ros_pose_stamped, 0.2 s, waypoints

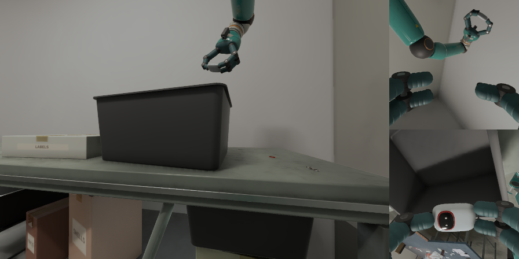R 473 -406 312, 23 45 -86, -94 -13 -32, 43, tips 0 -30 130, 12 29 131, -12 30 131. L 421 2 390, -12 -98 18, 98 -15 -16, 46, tips 0 32 129, 12 -31 130, -12 -31 130. Camera 171 -59 101, 76 -65 1, -65 -76 0
right_pose: {position: {x: 0.4732, y: -0.4055, z: 0.3124}, orientation: {x: -0.749, y: 0.609, z: 0.052, w: 0.255}}
right_gripper: {position: 0.0427}
right_thumb: {thumb_x: 0.0000, thumb_y: -0.0304, thumb_z: 0.1297}
right_index: {index_x: 0.0115, index_y: 0.0292, index_z: 0.1308}
right_middle: {middle_x: -0.0115, middle_y: 0.0295, middle_z: 0.1308}
left_pose: {position: {x: 0.4209, y: 0.0024, z: 0.3895}, orientation: {x: 0.443, y: 0.461, z: -0.614, w: 0.463}}
left_gripper: {position: 0.0464}
left_thumb: {thumb_x: 0.0000, thumb_y: 0.0323, thumb_z: 0.1294}
left_index: {index_x: 0.0115, index_y: -0.0312, index_z: 0.1304}
left_middle: {middle_x: -0.0115, middle_y: -0.0312, middle_z: 0.1304}

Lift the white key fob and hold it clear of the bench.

right_pose: {position: {x: 0.4917, y: -0.3699, z: 0.3257}, orientation: {x: -0.754, y: 0.586, z: 0.065, w: 0.291}}
right_gripper: {position: 0.0281}
right_thumb: {thumb_x: 0.0000, thumb_y: -0.0239, thumb_z: 0.1275}
right_index: {index_x: 0.0115, index_y: 0.0242, index_z: 0.1296}
right_middle: {middle_x: -0.0115, middle_y: 0.0235, middle_z: 0.1293}
left_pose: {position: {x: 0.4527, y: -0.0267, z: 0.3840}, orientation: {x: 0.396, y: 0.461, z: -0.668, w: 0.430}}
left_gripper: {position: 0.0468}
left_thumb: {thumb_x: 0.0000, thumb_y: 0.0327, thumb_z: 0.1296}
left_index: {index_x: 0.0115, index_y: -0.0319, index_z: 0.1305}
left_middle: {middle_x: -0.0115, middle_y: -0.0319, middle_z: 0.1305}
